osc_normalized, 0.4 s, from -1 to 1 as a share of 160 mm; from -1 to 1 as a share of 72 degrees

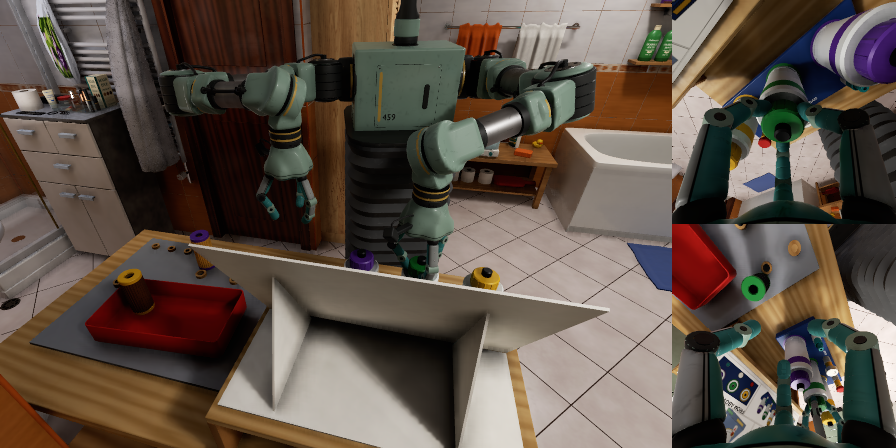R 417 -284 248, 0 0 -100, -26 96 0, 61, tips 0 -38 146, 34 20 147, -34 19 147. L 535 -33 188, 0 0 -100, -40 -92 -1, 37, tips 0 24 144, 23 -11 145, -25 -16 145. Base. Camera 1042 -192 626, -83 0 -55, 1 100 -2

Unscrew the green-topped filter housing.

[0.000, 0.000, 0.000, 0.000, 0.000, 0.000, 0.13, 0.000, 0.000, 0.000, 0.000, 0.000, 0.000, 0.000, 0.000, 0.000, -0.001, 0.001, 0.003, 0.002, -0.002, 0.666, 0.68, 0.000, 0.000, 0.000, 0.001, -0.006, 0.006, 0.000, 0.000, 0.000, 0.001, 0.001, 0.001]
